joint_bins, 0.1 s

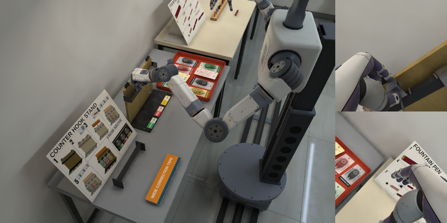R joints -17 57 62 121 75 -102 1, 348 -519 357, 0 0 -100, 100 0 0, 96, tips 15 -12 123, 21 106 124, 4 106 125, -13 107 122, -28 104 102. L joints 43 24 -33 95 20 -62 26, 703 141 259, 40 -9 -91, -90 18 -41, 8, tips 15 -30 124, 15 -61 125, 6 -45 63, -10 -42 56, -22 -42 51. Torso joints 738. Base. Camera 343 1162 1182, 14 -68 -72, -98 -19 0

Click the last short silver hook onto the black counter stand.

128 128 128 128 128 128 128 255 128 128 128 128 128 128 128 128 128 128 128 128 128 128 128 127 128 127 127 129 131 127 0 128 128 128 128 128 128 128 128 128 128 128 128 128 128 128 128 128 128 128
